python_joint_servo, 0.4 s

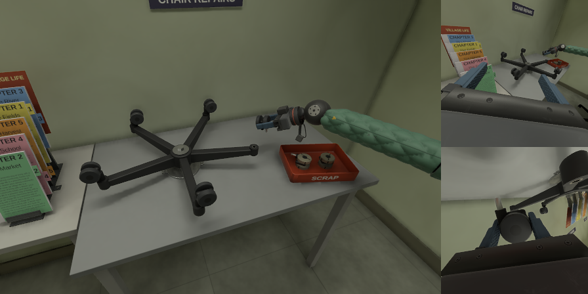R joints 53 66 -57 103 -74 33 147, 846 -342 145, 57 69 -45, -76 65 3, 57. L joints -35 45 60 139 116 -48 140, 456 487 334, 78 -63 -7, -63 -77 -12, 110. Torso joints 605. Base. Head -12 37. Camera 141 -18 598, 78 -17 -61, -21 -98 0
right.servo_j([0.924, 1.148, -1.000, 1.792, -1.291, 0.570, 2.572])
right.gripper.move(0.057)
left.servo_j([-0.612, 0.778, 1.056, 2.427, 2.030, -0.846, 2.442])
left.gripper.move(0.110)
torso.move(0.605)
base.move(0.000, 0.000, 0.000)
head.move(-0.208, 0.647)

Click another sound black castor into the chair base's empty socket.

right.servo_j([0.780, 1.221, -0.930, 2.014, -1.192, 0.320, 2.471])
right.gripper.move(0.048)
left.servo_j([-0.612, 0.780, 1.054, 2.426, 2.028, -0.844, 2.443])
